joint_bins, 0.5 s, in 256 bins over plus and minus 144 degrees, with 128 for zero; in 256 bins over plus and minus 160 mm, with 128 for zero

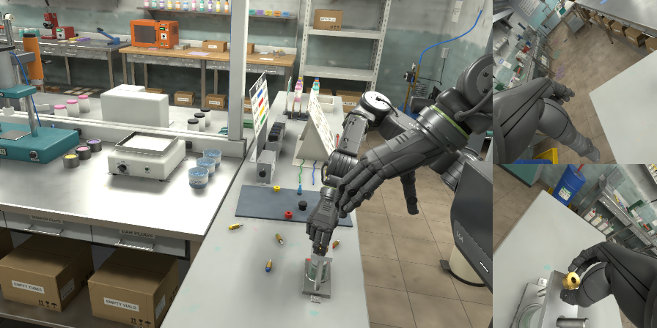R joints 120 37 -118 115 99 -37 13, 466 -33 144, 0 -2 -100, 48 88 -2, 29, tips 13 19 105, 20 60 105, 5 60 105, -8 33 54, -18 33 49. L joints 165 46 -133 85 117 -80 26, 486 300 455, 0 0 -100, -100 0 0, 81, tips 13 10 103, 18 -89 104, 3 -90 105, -11 -90 102, -24 -88 86. Torso joints 684. Base. Camera 665 771 719, 0 -91 -41, -100 -3 5

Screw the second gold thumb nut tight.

114 119 143 106 150 95 66 56 128 133 128 128 125 128 128 124 128 128 128 129 128 128 128 128 128 128 128 128 128 128 255 128 128 128 128 128 128 128 128 128 128 128 128 128 128 128 128 128 128 128
